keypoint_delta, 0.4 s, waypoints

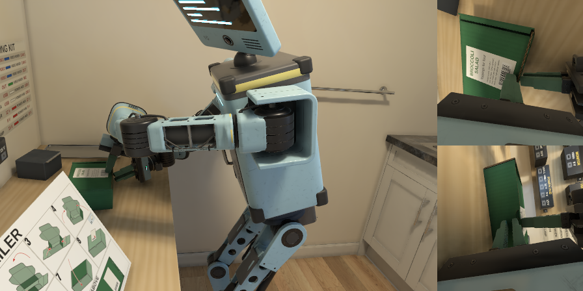R -326 546 1023, -75 19 -63, -14 -98 -14, 11. L -355 514 1013, -31 95 -9, 91 32 28, 0. Base. Camera 599, 3 36 93, 100 -9 0

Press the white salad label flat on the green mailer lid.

R532497512493534519484457509 L500462485538513511465488489 B500500500
